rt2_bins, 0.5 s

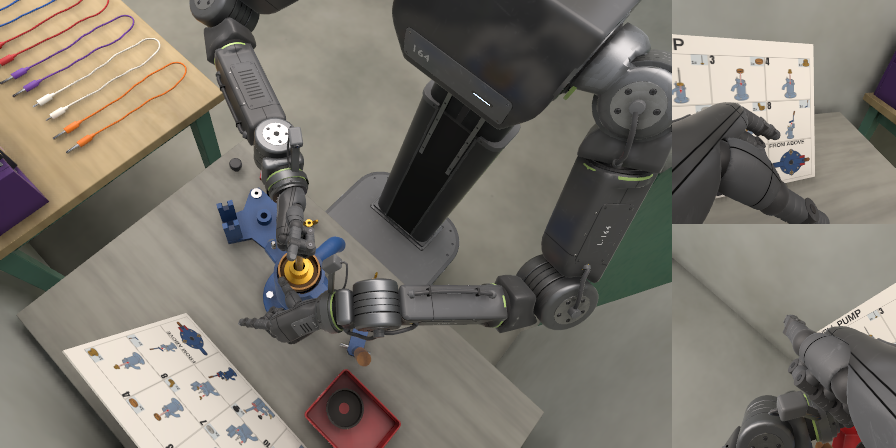R 438 45 374, -13 99 2, 99 13 1, 0, tips 46 84 66, 19 38 45, 4 38 44, -11 36 40, -24 32 46. L 530 -1 220, -2 -74 -67, -100 1 1, 54, tips 17 4 105, 12 -89 104, 5 -36 62, -8 -34 56, -18 -33 50. Base. Camera 616 145 962, -34 -20 -92, -68 73 9

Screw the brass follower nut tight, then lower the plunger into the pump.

0 128 129 128 128 128 128 255 128 128 128 128 128 128 128 128 128 128 128 128 128 128 128 73 131 128 128 128 128 64 127 129 128 128 128 128 128 128 128 128 128 128 128 128 128 128 128 128
